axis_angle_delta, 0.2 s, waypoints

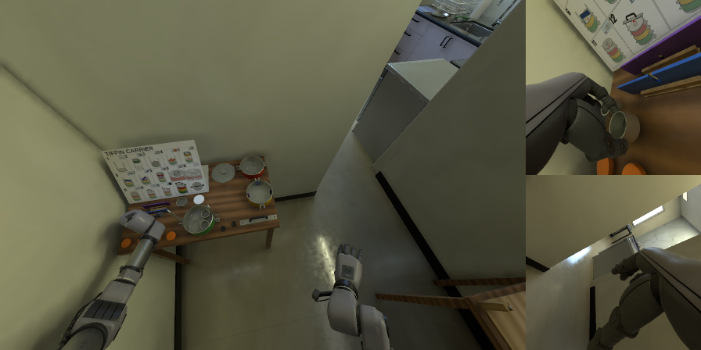R 362 -267 156, 25 -40 -88, 96 2 27, 96, tips 15 -12 123, 26 105 124, 5 106 125, -16 106 122, -40 102 103. L 350 655 39, -28 25 -93, -51 -85 -8, 22, tips 14 -20 124, 23 -71 125, 5 -44 69, -11 -40 61, -27 -38 55. Base. Head 12 58. Camera 228 14 886, 53 11 -84, 21 -98 0

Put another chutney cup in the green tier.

right position: 0.0 0.0 0.0; thumb: 0.0 0.0 0.0
left position: 0.5 -0.4 3.1; gripper: 0.8; thumb: 0.3 -1.6 -0.3; index: -0.1 1.5 -0.4; middle: 0.0 0.0 -0.2; ring: 0.0 0.0 -0.2; little: 0.0 0.0 -0.1
